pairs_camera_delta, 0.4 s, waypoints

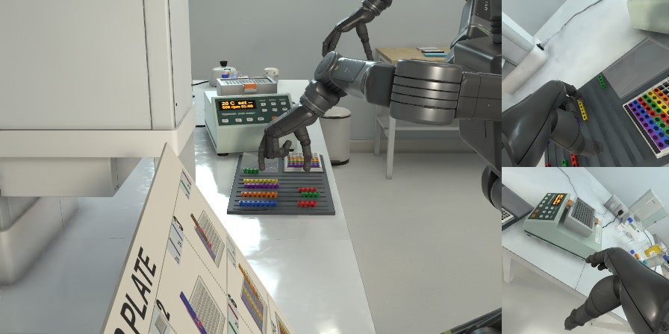R 268 -300 1618, 1 95 31, -100 0 5, 96, tips 15 -12 123, 21 106 124, 4 106 125, -13 107 122, -28 104 102. L 70 -4 1245, 1 95 31, 100 1 -6, 54, tips 15 1 124, 16 -94 125, 6 -43 74, -10 -40 66, -22 -39 59. Base. Camera 1280, -1 -95 -31

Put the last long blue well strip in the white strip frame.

R: position x=+0 y=+0 z=-1 thumb thumb_x=+0 thumb_y=+0 thumb_z=+0 | L: position x=-59 y=+50 z=-130 rotation rx=-0.1 ry=-0.5 rz=-0.2 grip=+1 thumb thumb_x=+0 thumb_y=+0 thumb_z=+0 index index_x=+0 index_y=+0 index_z=+0 middle middle_x=+0 middle_y=+0 middle_z=+0 ring ring_x=+0 ring_y=+0 ring_z=-1 little little_x=+0 little_y=-1 little_z=+0 | base forward=+0 left=+0 turn_left=+0.0
